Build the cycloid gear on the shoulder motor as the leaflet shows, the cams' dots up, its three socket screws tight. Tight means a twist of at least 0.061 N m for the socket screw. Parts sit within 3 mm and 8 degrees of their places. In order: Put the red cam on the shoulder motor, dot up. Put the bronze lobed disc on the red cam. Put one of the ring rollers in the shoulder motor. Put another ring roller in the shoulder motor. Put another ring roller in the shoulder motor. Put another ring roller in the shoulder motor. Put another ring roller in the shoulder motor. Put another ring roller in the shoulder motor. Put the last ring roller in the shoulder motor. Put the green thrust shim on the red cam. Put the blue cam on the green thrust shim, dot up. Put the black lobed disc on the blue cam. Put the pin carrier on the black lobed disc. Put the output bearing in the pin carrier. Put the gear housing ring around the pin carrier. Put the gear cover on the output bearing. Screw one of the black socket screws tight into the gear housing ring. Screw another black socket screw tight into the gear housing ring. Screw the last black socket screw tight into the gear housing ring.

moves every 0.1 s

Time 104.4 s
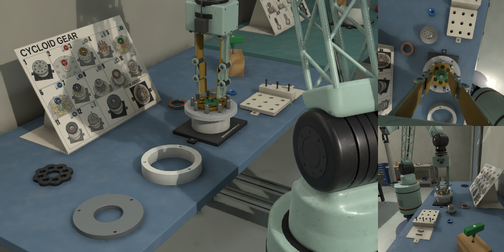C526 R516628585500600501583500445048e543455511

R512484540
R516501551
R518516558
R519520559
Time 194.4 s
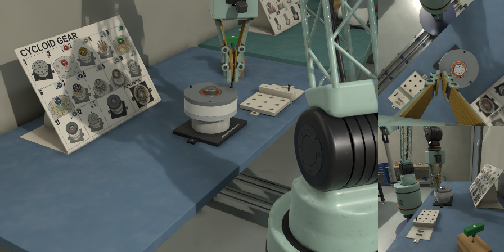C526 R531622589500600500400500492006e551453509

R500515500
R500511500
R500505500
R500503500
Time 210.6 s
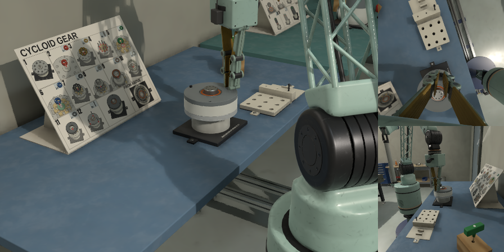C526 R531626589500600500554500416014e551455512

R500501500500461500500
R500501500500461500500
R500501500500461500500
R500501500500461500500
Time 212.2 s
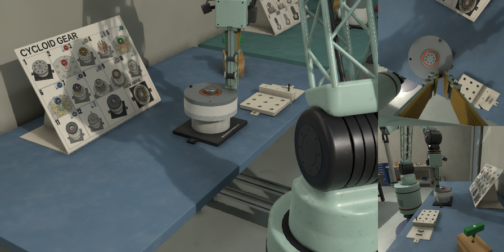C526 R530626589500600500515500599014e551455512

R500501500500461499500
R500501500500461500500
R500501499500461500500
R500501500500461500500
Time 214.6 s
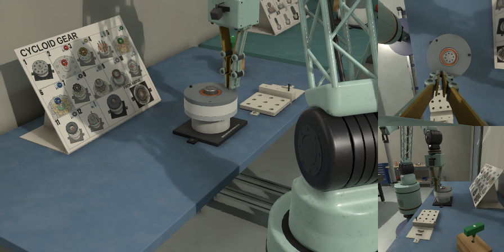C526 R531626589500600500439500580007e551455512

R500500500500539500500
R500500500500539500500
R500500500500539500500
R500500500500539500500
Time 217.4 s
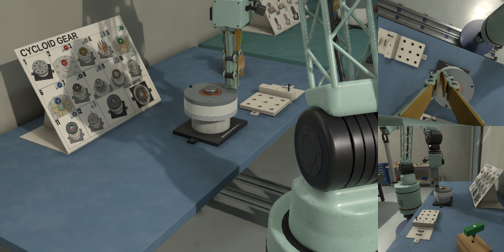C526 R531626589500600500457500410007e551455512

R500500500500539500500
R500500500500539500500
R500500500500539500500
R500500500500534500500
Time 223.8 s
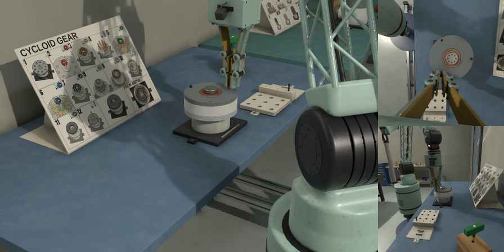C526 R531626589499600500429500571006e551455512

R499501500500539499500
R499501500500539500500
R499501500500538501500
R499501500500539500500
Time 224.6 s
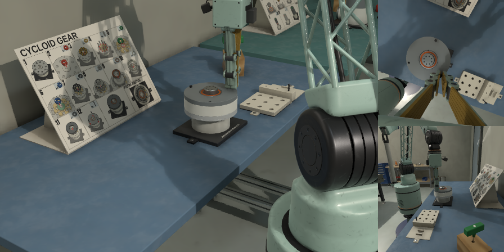C526 R531626589500600500541500591006e551455512

R499501501500539501500
R499501501500539500500
R499501501500539500500
R499501501500539500500
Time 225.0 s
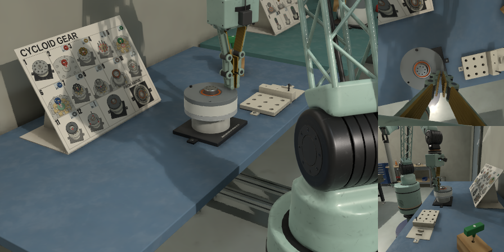C526 R531626589501600500586499552006e550455512

R500501501500539501500
R500501500500539501500
R500501500501539500500
R500501500500539499500
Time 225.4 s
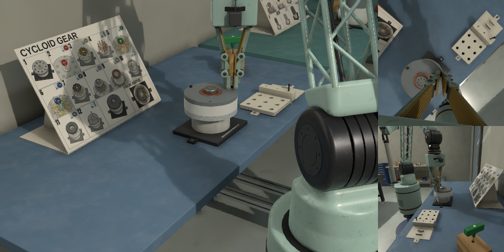C526 R531626589501600500600500494007e551455512

R500501500500540500500
R500501500500539501500
R500501500500539501500
R500501500500539500500
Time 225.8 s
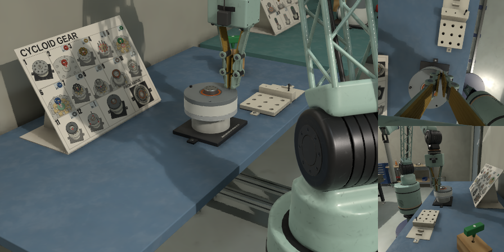C526 R531626589500600500579500438006e551455512

R499501500500539500500
R499501500500539500500
R500501500500539500500
R500501500500539500500
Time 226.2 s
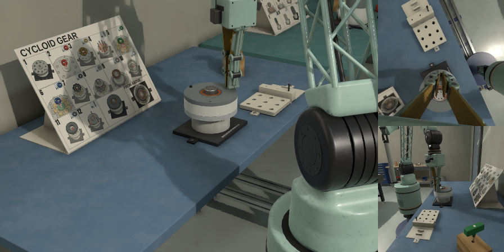C526 R531626589500600500530500405007e551455512

R500501500500540500500
R500501500500539500500
R500501500500539500500
R500501500500539500500
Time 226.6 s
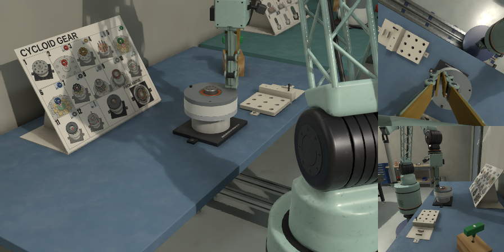C526 R531626589500600500470500405007e551455512

R500501500500539500500
R500501500500539500500
R500501500500540500500
R500501500500539500500
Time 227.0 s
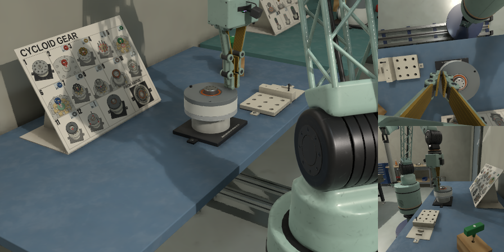C526 R531626589500600500421500439006e551455512

R500501500500532500500
R500501500500517500500
hold
hold
R500501500500500500510
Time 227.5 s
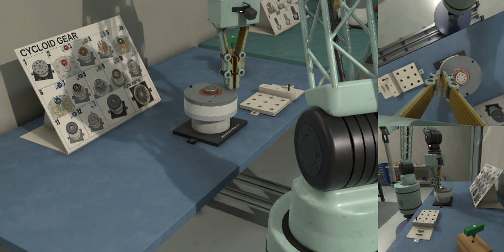C526 R531626589500600500409500459006e551455512

R500501500500500500508
hold
hold
R500501500500498500500
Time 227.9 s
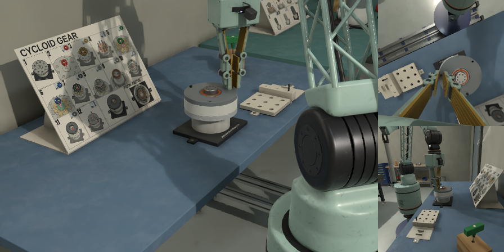C526 R531626589500600500409500458014e551455512

R500501500500486500500
R500501500500470500500
R500501500500462500500
R500501500500460500500
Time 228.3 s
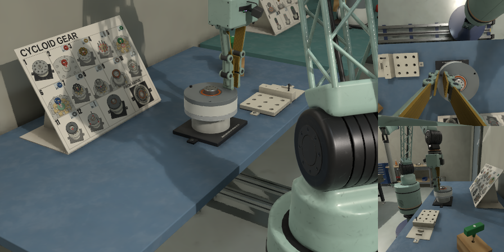C526 R530626589500600500436500423014e551455512

R500501500500460500500
R500501500500461500500
R500501500500461500500
R500501500500461500500
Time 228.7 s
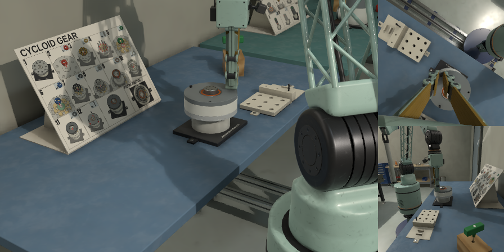C526 R531626589500600500492500400014e551455512

R499501500500461500500
R499501500500461500500
R500501500500461500500
R500501500500461500500
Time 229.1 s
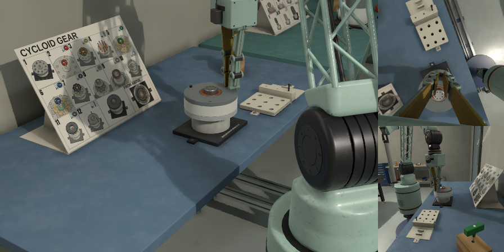C526 R531626589500600500550500413014e551455512

R500501500500461500500
R500501499500461500500
R500501499500461500500
R499501500500461500500
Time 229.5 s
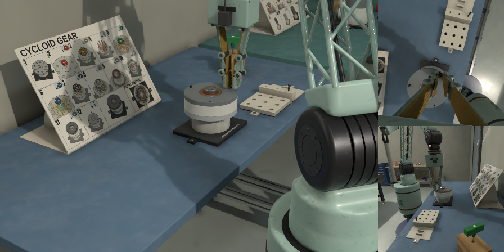C526 R531626589500600500590500457014e551455512

R500501500500461500500
R500501500500461500500
R500501500500461500500
R500501500500461500500
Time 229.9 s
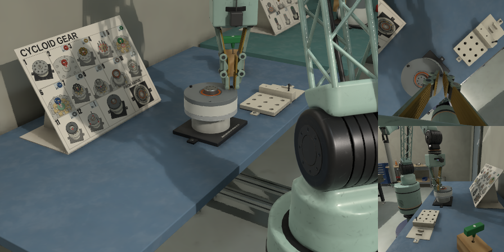C526 R530626589500600500599500516014e551455512

R500501500500461500500
R500501500500461500500
R500501500500461500500
R501501500500461500500
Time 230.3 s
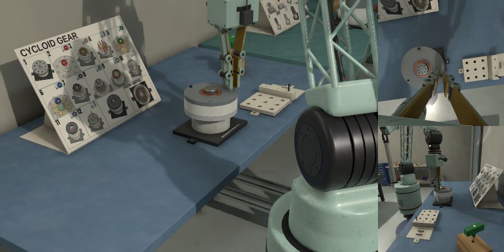C526 R530626589500600500572500569014e551455512

R501501500500461500500
R500501500500461500500
R500501500500461500500
R500501500500461500500
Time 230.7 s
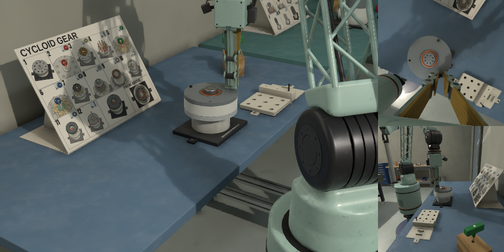C526 R531626589500600500520500598014e551455512

R500501500500461500500
R499501500500461500500
R499501500500461500500
R500501500500461500500
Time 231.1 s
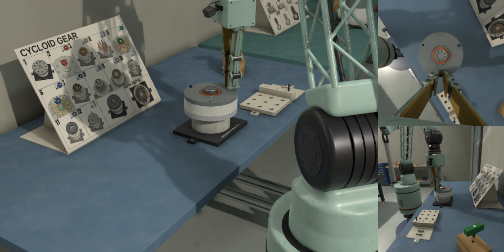C526 R530626589500600500461500592014e551455512

R500501499500461500500
R500501499500460500500
R500500500500461500500
R500500500500461500500
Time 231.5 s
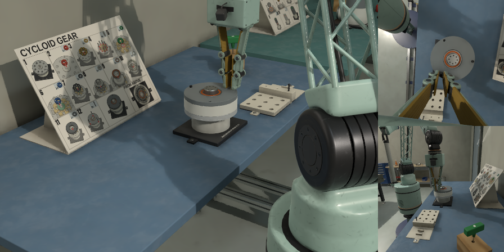C526 R531626589500600500415500553014e551455512

R500500500500461500500
R500500500500461500500
R500500500500461500486
R500500500500472500500
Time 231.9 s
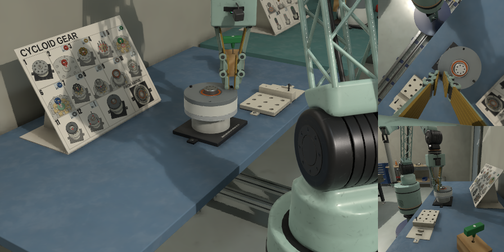C526 R530626589500600500400500497014e551455512

R500500500500488500500
hold
hold
R500500500500511500500
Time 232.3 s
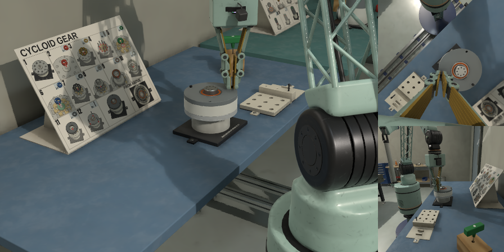C526 R531626589500600500400500494007e551455512

R500500500500527500500
R500500500500537500500
R500500500500539500500
R500501500500539500500
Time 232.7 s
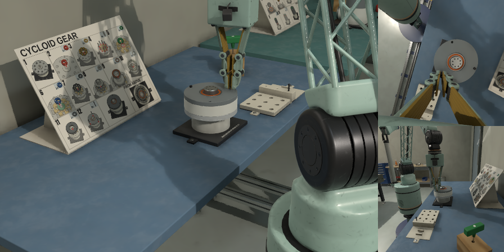C526 R531626589500600500412500547006e551455512

R500501500500539500500
R500501500500539500500
R500501500500540500500
R500501500500540500500
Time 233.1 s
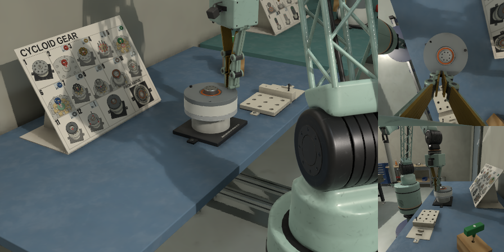C526 R531626589500600500455500589007e551455512

R500501500500539500500
R500501500500539500500
R500501500500539500500
R500501500500539500500
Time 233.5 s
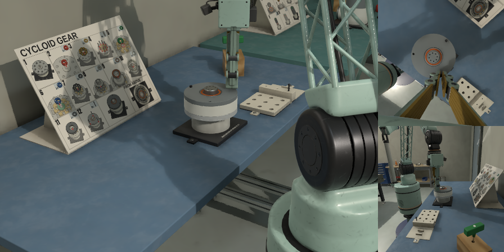C526 R531626589500600500513500599006e551455512

R500501500500539500500
R499501500500540500500
R499501500500539500500
R500501500500539500500
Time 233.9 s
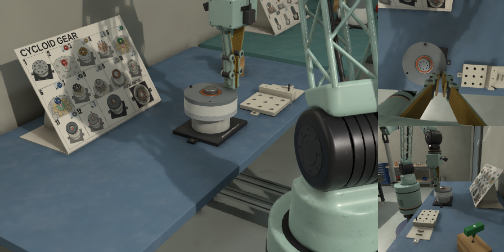C526 R530626589500600500567500574007e551455511

R500501500500539500500
R500501500500539500500
R500501500500539500500
R500501500500539500500
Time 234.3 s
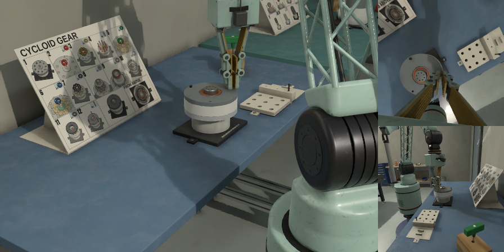C526 R531626589500600500597499523007e551455511

R500501500500540501500
R500501501500539501500
R500501501500539500500
R500501500499539499500
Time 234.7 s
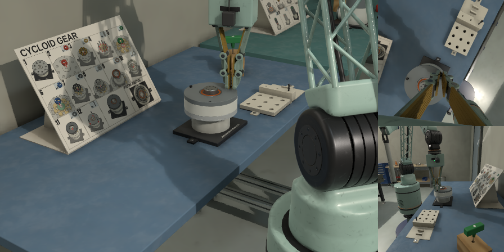C526 R531626589501600500593499463006e551455512

R500501500500539500500
R500501500501539501500
R500501500500539501500
R499501500500539500500
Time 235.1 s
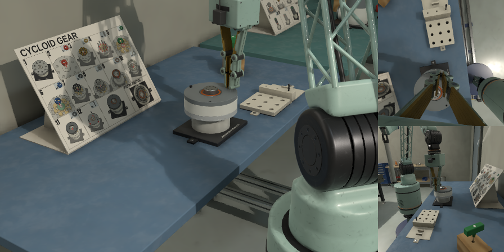C526 R531626589500600500556500417007e551455512

R500501500500540500500
R499501500500539500500
R500501500500539500500
R500501500500539500500
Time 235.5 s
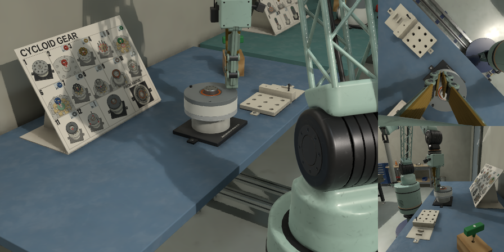C526 R530626589500600500498500400006e551455512

R500501500500539500500
R500501500500539500500
R500501500500539500500
R500501500500540500500
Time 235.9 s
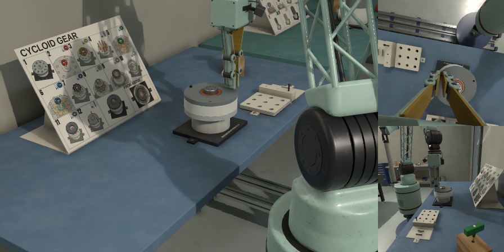C526 R531626589500600500442500419007e551455512

R500501500500539500500
R500501500500539500500
R500501500500532500500
R500501500500516500500
